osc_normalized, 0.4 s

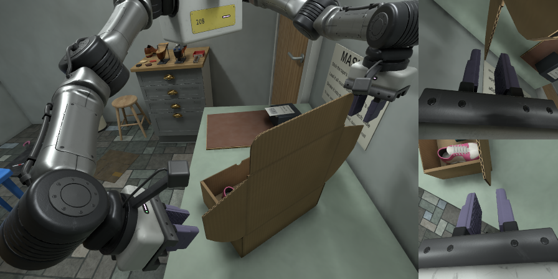R 616 -482 264, 7 64 -76, 99 -10 0, 24. L 664 -22 310, 0 0 -100, -99 10 0, 24. Base. Camera 796 -522 564, -68 42 -60, 58 81 -9

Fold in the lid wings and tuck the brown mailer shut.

[0.013, 0.094, -0.109, 0.000, 0.000, 0.000, 0.48, -0.002, 0.000, -0.149, 0.000, 0.000, 0.000, 0.50, 0.000, 0.000, 0.000]
